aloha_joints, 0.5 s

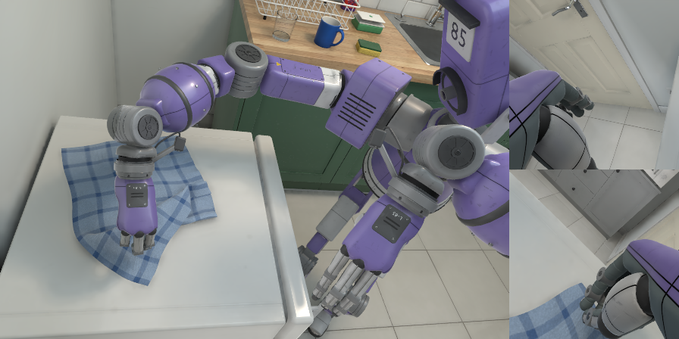R joints -49 125 78 61 126 -61 -59, 640 -347 902, 8 -3 -100, 58 81 2, 0, tips 16 44 123, 24 56 125, 6 53 124, -10 41 61. L joints 143 17 -80 97 -106 96 -102, 531 -34 1069, 0 0 -100, -100 0 0, 96, tips 15 12 123, 21 -106 124, 4 -106 125, -13 -107 122. Torso joints 319. Camera 872 -68 1510, -64 -29 -71, -59 77 23
[2.501, 0.295, -1.400, 1.697, -1.848, 1.684, -1.780, 1.00, 0.015, 0.012, 0.123, 0.021, -0.106, 0.124, 0.004, -0.106, 0.125, -0.013, -0.107, 0.122, -0.850, 2.186, 1.364, 1.057, 2.193, -1.057, -1.030, 0.00, 0.016, 0.044, 0.123, 0.024, 0.056, 0.125, 0.006, 0.053, 0.124, -0.010, 0.041, 0.061, 0.319]

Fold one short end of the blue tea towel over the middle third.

[2.501, 0.295, -1.400, 1.697, -1.848, 1.684, -1.780, 1.00, 0.015, 0.012, 0.123, 0.021, -0.106, 0.124, 0.004, -0.106, 0.125, -0.013, -0.107, 0.122, -0.863, 2.286, 1.373, 0.885, 2.246, -1.189, -1.080, 0.21, 0.015, 0.026, 0.125, 0.024, 0.066, 0.126, 0.006, 0.068, 0.126, -0.010, 0.041, 0.066, 0.319]
